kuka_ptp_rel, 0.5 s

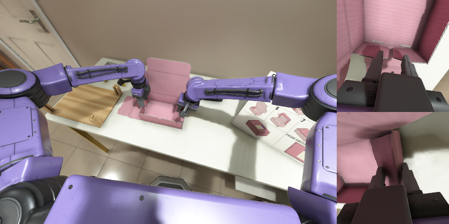R joints 109 22 59 100 -65 -61 98, 504 -23 65, 16 17 -97, -13 -97 -20, 38. L joints 104 42 65 95 -53 -89 -23, 526 196 81, -2 0 -100, -99 15 2, 40. Torso joints 714. Base. Head 7 56. Camera 117 7 618, 55 7 -83, 12 -99 0

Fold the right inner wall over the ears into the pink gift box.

R: PTP_REL {A1 3.43, A2 -8.92, A3 -6.87, A4 2.61, A5 -15.12, A6 -2.25, A7 18.57}
R: GRIP(30.4)
L: PTP_REL {A1 0.13, A2 -0.05, A3 0.00, A4 0.06, A5 0.10, A6 -0.12, A7 0.15}
L: GRIP(41.9)
